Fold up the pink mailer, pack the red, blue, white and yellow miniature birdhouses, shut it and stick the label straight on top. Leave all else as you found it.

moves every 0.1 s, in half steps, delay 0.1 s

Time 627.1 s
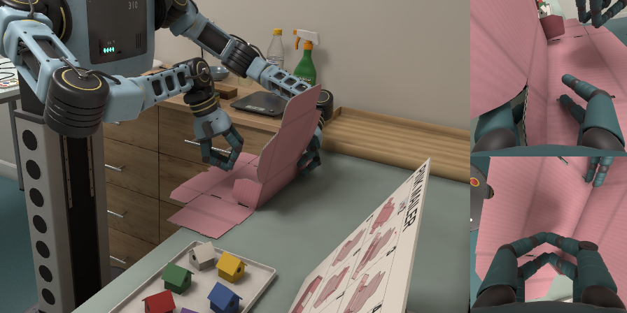C523 R499611505541591498591459493000t519493626i519502624m481505626r481495626e436559439 L541619522460549423416514552038t519527631i519473631m481473631r481526631e506573613

R422500632458416531500t500491504i500510506m500508504r500493504 Li500507499
R425508625456418527500
R430524614452420522500t500498501i500502501m500502501r500499501
R445550590451426509500t500512495i500483491m500483492r500517491 Li500508498
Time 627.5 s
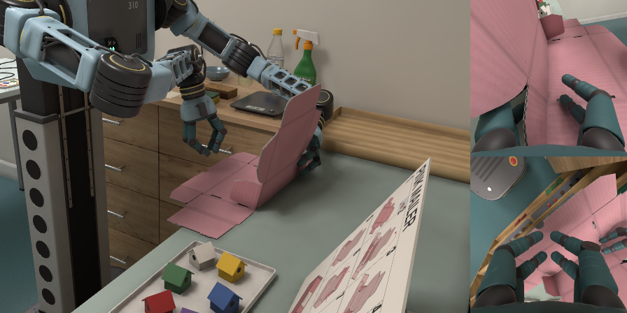C523 R486612526528596491587479544010t519484630i519511629m481512629r481489629e451555454 L541619522460549422416514552038t519527631i519473631m481473631r481527631e507573613

R464580558450434493500t500522488i500469479m500469480r500531479
R483600528450442478500t500524486i500468476m500467476r500532475
R497610509451448470500t500495504i500512506m500508504r500491504 Li500508499r500507503
R516592494461458471500t500492504i500510505m500507503r500493503e495542557
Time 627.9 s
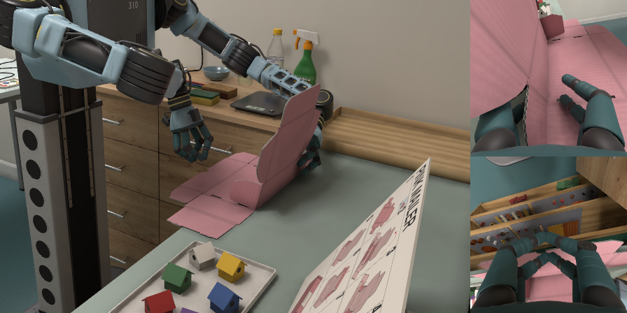C523 R481625535538589474564495577000t519492627i519501625m481505627r481496626e459556474 L541619522460549422416515552038t519527631i519473631m481473631r481526631e507573613

R537556480472474473500t500493503i500509504m500506502e484548516
R544508473t500495501i500507502m500506502r500493502e478544478 Lr500508502
R535460477498496497500t500506498i500493497m500492497r500507497e487516463
R526430485507500514500t500515494i500481490m500480490r500519490
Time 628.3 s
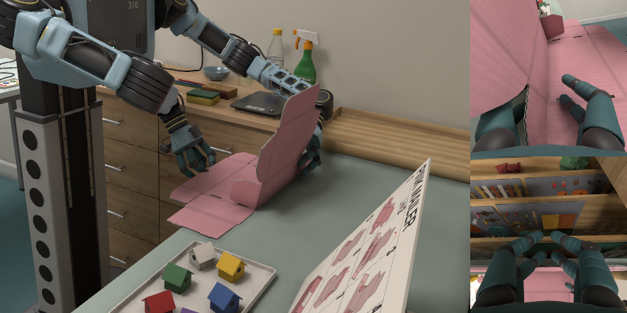C523 R487631533553579468551500586009t519485630i519511629m481511629r481488630e457563478 L541619522460549422416515552037t519527631i519473631m481473631r481526632e507572613

R532414483518500531500t500522489i500470481m500470482r500531481
R546416479525502541500i500476485m500477485r500525484
R560424472528502542500t500509495i500486492m500485491r500517490 Li500507498r500509501
R574442463528502542500t500503499i500495498m500495497r500508496
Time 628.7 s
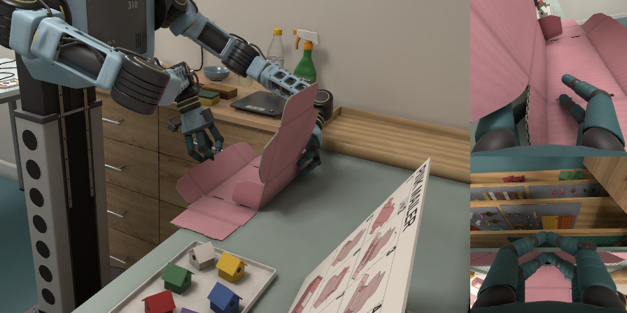C523 R492618530537590477551501586000t519492628i519502626m481504627r481494627e457558469 L541619522461549422416515552037t519527631i519474631m481473631r481526632e507573613

R585462458525502541500t500496502i500505502m500505502r500498501
R586484457526502543500t500494502i500508503m500508503r500495502 Lr500509501
R583506459526502543500r500495502
R566514466522500533500t500499500i500502501m500503501r500499500 Lr500509501
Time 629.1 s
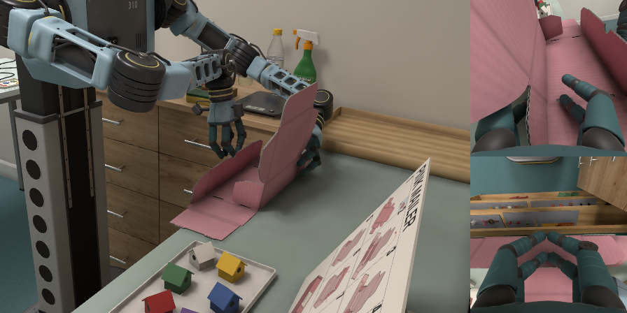C523 R503614525516598489551501586003t519488629i519507628m481507628r481491628e456556465 L541619522461549422416515552037t519527631i519474631m481473631r481526631e507573613

R541514475515500519500t500507497i500490495m500493496r500509495
R518506483507500507500t500515494i500479489m500482490r500520489
R505502489t500518491i500475484m500476485r500526484 Li500505498
R503502491t500512494i500483490m500482490r500519490 Li500505499
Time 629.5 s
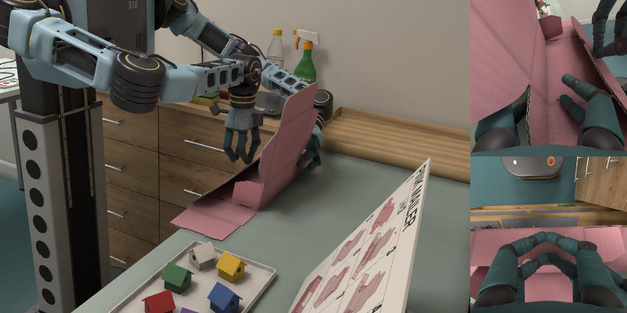C523 R509616522504600497550501586000t519492628i519502626m481505626r481495626e456557466 L541619522461549422416515552037t519527631i519474631m481473631r481526631e507573613

R501502490t500505498i500493496m500491496r500509496
Rt500498501i500502501m500500501r500499501
R501504490t500494502i500508503m500507503r500493503 Li500505499
R501504490t500494502i500508503 Lr500510502
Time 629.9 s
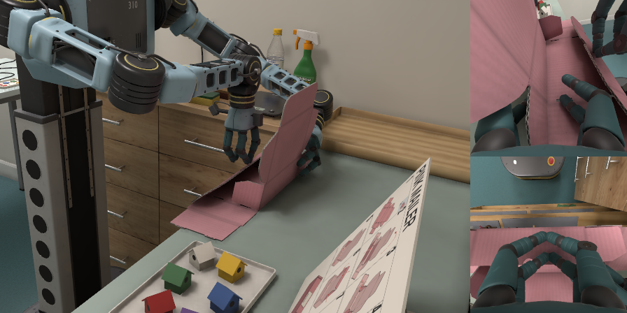C523 R509615521505600497550500587000t519490628i519504627m481507627r481494627e456557465 L541619522461549422416515552037t519527631i519474631m481473631r481526631e507573613

R499504488t500499501i500502501m500502501r500498501
Rt500508497i500490495m500491496r500508496
R501504490t500516492i500478487m500480489r500519489
R501504490t500516491i500477485m500476486r500522486
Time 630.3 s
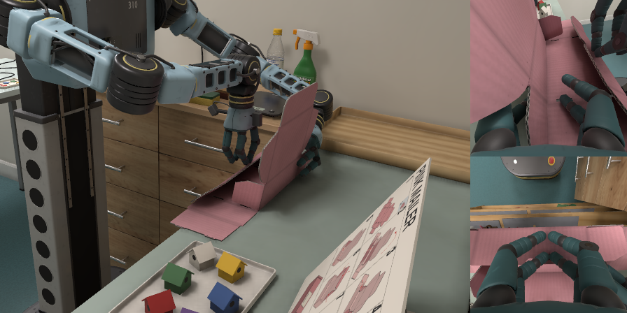C523 R508615520505600497550500587000t519491628i519504627m481507627r481494627e456557464 L541619522461549422416515552037t519527631i519474631m481473631r481526631e507573613

R498504489t500510495i500485491m500483491r500515491
Rt500503499i500495497m500492497r500506497 Li500504499
Rt500496502i500504502m500502502r500496502 Li500504500
Rt500493502i500508503m500506503r500492503
